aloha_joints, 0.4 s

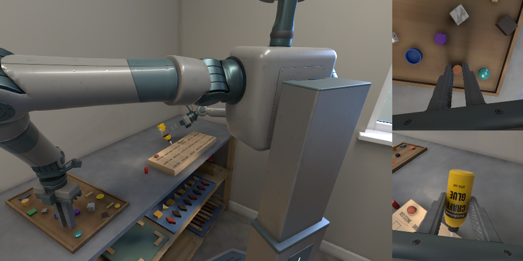R joints 52 15 -72 84 -106 33 -6, 642 187 122, 21 84 -50, 88 -38 -27, 42. L joints 56 104 -105 107 82 -41 -32, 230 677 31, 0 0 -100, -61 -79 0, 18. Torso joints 861. Base. Camera -415 515 614, 82 -41 -40, -44 -90 2
[0.973, 1.811, -1.839, 1.866, 1.430, -0.716, -0.553, 0.14, 0.906, 0.265, -1.264, 1.471, -1.845, 0.582, -0.111, 0.33, 0.861, 0.000, 0.000, 0.000]

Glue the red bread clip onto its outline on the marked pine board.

[1.040, 1.731, -1.706, 1.802, 1.491, -0.909, -0.383, 0.12, 0.905, 0.264, -1.265, 1.466, -1.840, 0.581, -0.117, 0.30, 0.862, 0.000, 0.000, 0.000]
